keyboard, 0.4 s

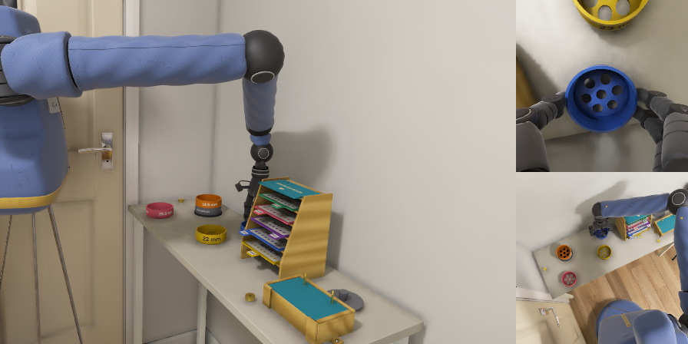R 27 498 1410, -1 100 0, -29 0 96, 97, tips 0 -62 177, 15 58 178, -15 56 178. Base. Camera 541, 1 21 98, 100 -7 0

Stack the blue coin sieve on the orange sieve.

> a39 r52 w50 x15
